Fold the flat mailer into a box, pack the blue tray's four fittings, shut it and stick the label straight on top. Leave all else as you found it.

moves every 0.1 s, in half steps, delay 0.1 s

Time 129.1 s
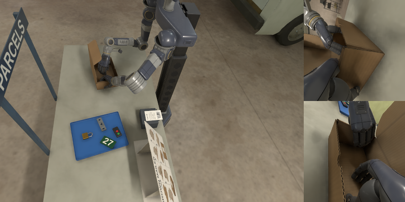C553 R451775516500600500476499403037t515523623i521575625m504574625r487577622l473579609e518744579 L455772474443581483534504406004t515461622i521441623m504442624r487440621l472440609e508675406

Rt500497501i500500501 L502518506483494518500i500501500e506556506
Rm500501500 L502524503484494513500t501484494i500502499m500503499e505556508
Rt500496501 L501528504488496510500t501485494
L499528503491498508500
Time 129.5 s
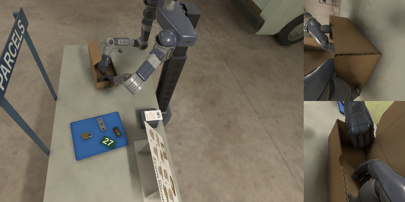C553 R452774516499600499476499403037t515523623i521575625m504575625r487577622l473579609e519744579 L455772474437573472539498408005t516463623i521442623m504443624r487441621l472440609e507681408

L498528501493500507500i500501500e512546504
Le516542499
hold
Lt504485495
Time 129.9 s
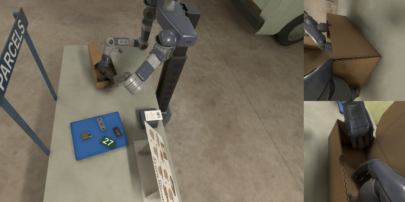C553 R452774516499600499476499403038t515523623i521575625m504576625r487577622l473579609e519744579 L455773475440573469542496409006t513463623i521443623m504443624r487442621l472440609e506682409

hold
Lt503487496m500502499
L499518498499508513500t501494499m500501500
L499512496505514516500t500501500i500499500m500499500r500499500e562542474
L501506494510518515500t500501499i500498500m500498500r500498500l500498500e591550465
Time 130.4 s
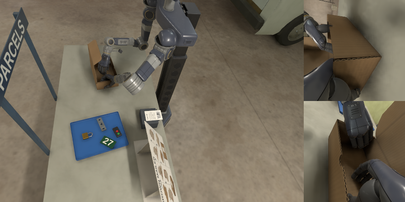C553 R452774516499600499476499403038t515523623i521575625m504576625r487577622l473579609e519744579 L455773475438573471540497408007t513466624i521443623m504443624r487442621l472440609e506682408

L502500492511518514500t500501499i500496500m500496500r500496500l500496500
L501496490509514511500t500500499i500495500m500495500r500495500l500495500
L500492493503508505500t500509500i500487502m500487501r500490500l499487500
L502482496503504498500t501521500i500478502m500482501r500484501l501483501
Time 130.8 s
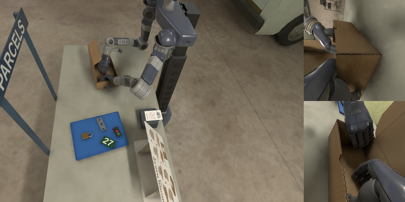C553 R451774516500600499476499403038t516523623i521576626m504576625r487577622l473579609e519744579 L455771475435574481533505406015t513469623i521439623m504439624r487437621l472436609e517685403

L507472503506504494500t501519501i500481502m500484501r500486501l501486500
L513456506508502487500t501512501i500489501m500488501r500487501l501490499
L518444510510502482500m500493500l500494499
L518440510510500479500t501501500r500495500
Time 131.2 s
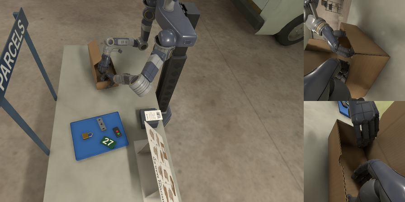C553 R451774515500600499476499403039t515521624i521574625m504576625r487577622l473579609e519744579 L457764475441579485533506406054t514488624i521418625m504420625r487420622l473419609e516676402

L519444507509500477500
L517452504513496480500
L516462499520490482500e532466491
L515472493525484484500e552496481
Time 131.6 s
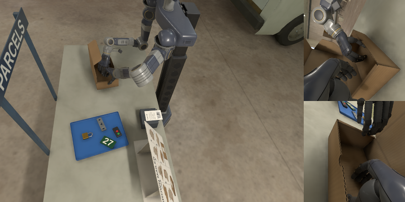C553 R451774516500600499476499403038t516522624i521575625m504576625r487577622l473579609e519744579 L461753476455589492536510407056t515489624i521418625m504417625r487417622l472415609e515658403

L514480489528482484500e563514476
L513482487529480486500e569526477
L513482487529480486500e571530480
L514482489529480486500
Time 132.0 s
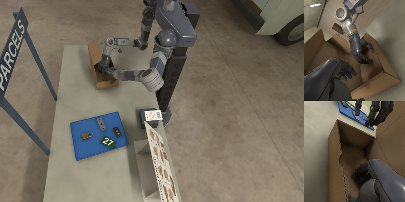C553 R451774516500600499476499403038t515522624i521575625m504576625r487577622l473579609e519744579 L465749474465594506550523417056t515489624i521418625m504417625r487417622l472415609e528659398

L514484489528480484500
L513482491528480484500
L512482490529480486500
L514482489529480486500e573542503
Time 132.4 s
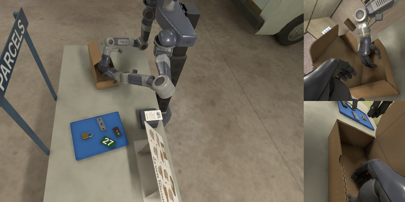C553 R451774516500600499476499403038t515522624i521575625m504576625r487577622l473579609e519744579 L468745472474594521565533431056t515489624i521418625m504417625r487417622l472415609e544666396

L514484489529480486500e570536505
L515484490528480484500e559530510
L515484490526480485500e563530512
L513486491523484488500e549526513
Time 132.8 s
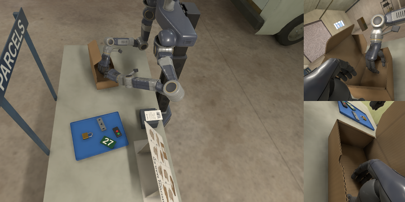C553 R451774516500600499476499403038t515522624i521575625m504576625r487577622l473579609e519744579 L472741469480590538578538450056t515489624i521418625m504417625r487417622l472415609e558674397

L510488493520488490500e535516510
L505494497511492495500e520506506
hold
hold
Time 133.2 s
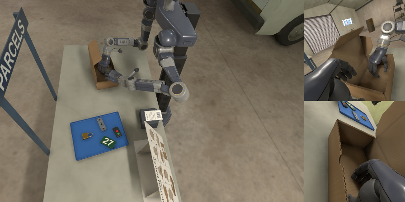C553 R451774516500600499476499403038t515522624i521575625m504576625r487577622l473579609e519744579 L473739468481586547584539462056t515489624i521418625m504417625r487417622l472415609e567678399

hold
hold
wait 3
L497500495505494497500
L493498485510488493500
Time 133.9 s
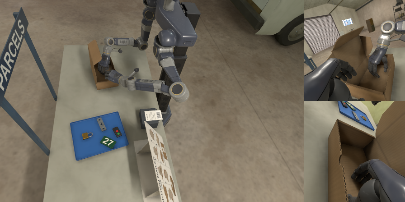C553 R451774516500600499476499403038t515522624i521575625m504576625r487577622l473579609e519744579 L473739468481586547584539462056t515489624i521418625m504417625r487417622l472415609e567678399

L488496474516482492500
L485496467520478490500
L485496462521474489500e525520513
L485496462521472489500e525518513
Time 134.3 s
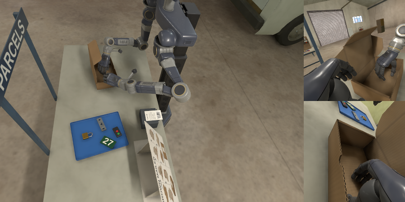C553 R451774516500600499476499403038t515522624i521575625m504576625r487577622l473579609e519744579 L471738462480581555591536479056t515489624i521418625m504417625r487417622l472415609e570680400

L485496462521472489500e517514511
L482496462523474488500e514512507
L480496463523474488500e508508505
L477498465523472488500e502508503
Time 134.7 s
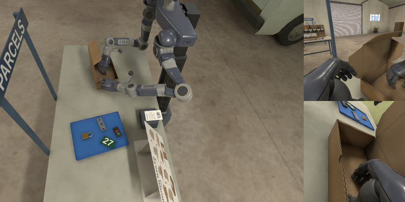C553 R451774516500600499476499403038t515522624i521575625m504576625r487577622l473579609e519744579 L467737453475573564596529504056t515489624i521418625m504417625r487417622l472415609e575684402

L461500466520472487500e483512496
L443502468520474487500e466514488
L425506472521474489500
L414508477521472489500
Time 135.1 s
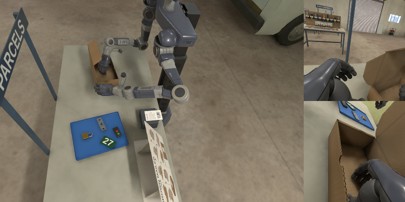C553 R451774516500600499476499403038t515522624i521575625m504576625r487577622l473579609e519744579 L457737446468565569595517528056t515489624i521418625m504417625r487417622l472415609e571686402

L415506486520474490500e418494480
L424504497516478492500e424492485
L443502518511486495500
L462502537505492497500
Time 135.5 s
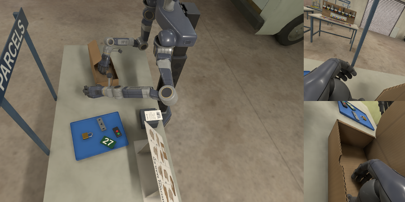C553 R451774516500600499476499403039t516521624i521575625m504576625r487577622l473579609e519744579 L439738443460557572589505545056t515489624i521418625m504417625r487417622l472415609e554685398

L476500540
L490500535502500499500
L515500526507502503500
L537504521512502507500
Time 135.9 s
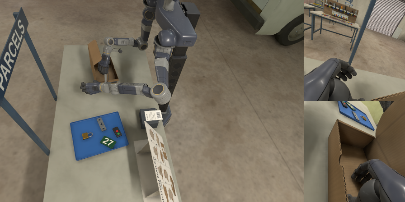C553 R451774516500600499476499403038t516522624i521575625m504576625r487577622l473579609e519744579 L435738451460556573588503547056t515489624i521418625m504417625r487417622l472415609e543681396

L545504526517504511500
L543504534519504511500
L533504540521504510500
L525504546522506512500
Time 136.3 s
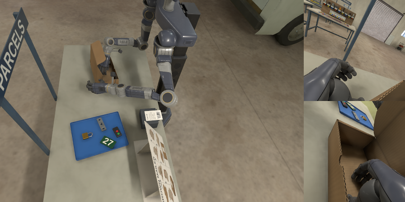C553 R451774515500600499476499403039t515521624i521574625m504576625r487577622l473579609e519744579 L444739456458543580589503545054t514487624i521418625m504417625r487417622l472415609e558699402

L515504550524506511500t501504500
L507504551524506511500t502501501i500502500m500503500r500503500l500503500
L501504549521506510500t502496500m500501500
L498504544517504508500t503489500i500505500m500502500r500505500l500505500
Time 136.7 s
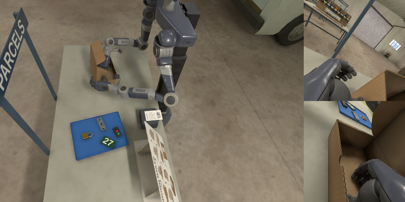C553 R451774516500600499476499403039t515521624i521574625m504576625r487577622l473579609e519744579 L446739466458525588591504542051t513485624i521419625m504419625r487418622l472417609e567718417

L495504539512502504500t503479496i500511499m500505499
L491502534506502501500t503478495i500513498m500508499r500506500l500505500
L490500528500502500500t502476492i500516497m501511498r500504500
L489500524500502500500t502481494i500514497m501509499r500506500l500506500
